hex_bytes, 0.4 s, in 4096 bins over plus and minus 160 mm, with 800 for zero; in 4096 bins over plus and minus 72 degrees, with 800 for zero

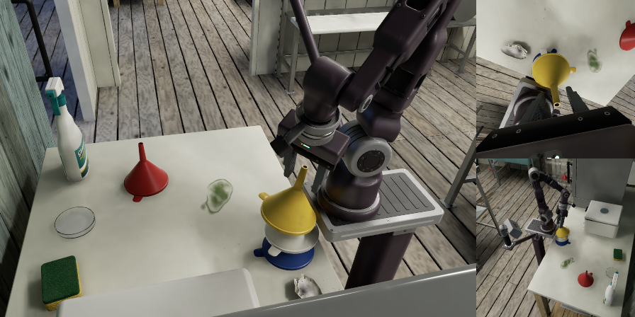R 138 488 578, 4 95 30, -82 -15 55, 50. Camera 692, 2 61 79, 100 -3 0

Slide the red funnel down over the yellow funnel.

85B8007128008008008B9
